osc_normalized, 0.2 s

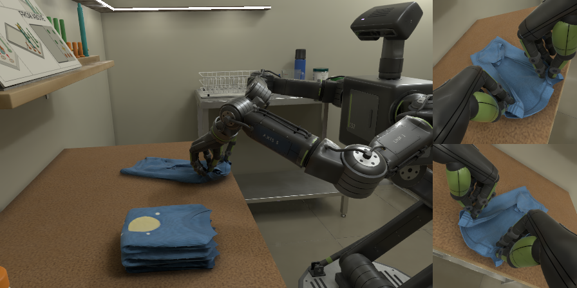R 545 5 846, 8 19 -98, 100 -6 7, 0, tips 14 37 125, 21 51 126, 4 53 127, -13 47 121, -27 49 109. L 591 87 844, -8 -19 -98, -73 68 -7, 0, tips 10 -48 121, 21 -49 125, 4 -62 123, -13 -51 122, -28 -53 109. Base. Camera 687 977 1187, -12 -95 -29, -99 13 -2

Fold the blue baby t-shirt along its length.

[-0.040, -0.047, 0.000, 0.010, -0.008, 0.074, 1.00, 0.000, 0.000, 0.000, 0.000, 0.000, 0.000, 0.000, 0.000, 0.000, 0.000, 0.000, 0.000, 0.000, 0.000, 0.000, -0.063, -0.036, 0.006, -0.020, -0.004, 0.074, 1.00, 0.000, 0.000, 0.000, 0.000, 0.000, 0.000, 0.000, 0.000, 0.000, 0.000, 0.000, 0.000, 0.000, 0.000, 0.000, 0.000, 0.000, 0.000]
